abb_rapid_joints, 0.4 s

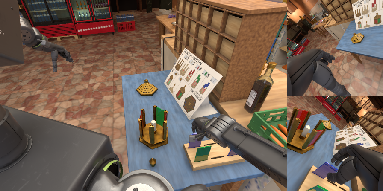R joints 105 85 -123 129 52 -36 40, 450 -277 167, 12 5 -99, 92 38 13, 26, tips 12 20 104, 20 58 105, 5 59 105, -8 34 55, -18 33 50. L joints -10 114 24 115 96 -61 38, 477 337 387, 0 0 -100, -100 0 0, 81, tips 13 10 103, 18 -89 104, 3 -90 105, -11 -90 102, -24 -88 86. Torso joints 772. Base. Camera 0 -252 683, 73 32 -60, 36 -93 -6
T_ROB_R: MoveAbsJ [105.0,84.6,-123.2,128.9,51.7,-35.9,39.6], vmax, fine, tool0;
T_ROB_R: g_MoveTo 25.8;
T_ROB_R: Set_thumb [12.0,20.2,104.3];
T_ROB_R: Set_index [19.9,58.4,105.3];
T_ROB_R: Set_middle [4.9,58.7,104.9];
T_ROB_R: Set_ring [-7.9,34.3,55.4];
T_ROB_R: Set_little [-18.3,33.1,49.8];
T_ROB_L: MoveAbsJ [-9.7,114.3,24.4,114.9,95.7,-60.9,38.1], vmax, fine, tool0;
T_ROB_L: g_MoveTo 80.6;
T_ROB_L: Set_thumb [12.6,10.3,103.3];
T_ROB_L: Set_index [17.7,-89.0,104.3];
T_ROB_L: Set_middle [3.3,-89.5,105.2];
T_ROB_L: Set_ring [-10.6,-90.1,102.1];
T_ROB_L: Set_little [-23.7,-87.9,85.7];
Set_torso [772.0];
Set_base [0.0,0.0,0.0];

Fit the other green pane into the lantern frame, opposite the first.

T_ROB_R: MoveAbsJ [103.7,93.0,-124.7,124.8,71.2,-27.3,7.3], vmax, fine, tool0;
T_ROB_R: Set_thumb [12.1,20.1,104.4];
T_ROB_R: Set_middle [4.9,58.8,104.8];
T_ROB_R: Set_ring [-7.9,34.3,55.5];
T_ROB_R: Set_little [-18.2,33.1,49.8];
T_ROB_L: MoveAbsJ [-9.9,114.5,24.5,114.8,95.7,-60.8,38.1], vmax, fine, tool0;
Set_base [0.0,-0.2,0.0];
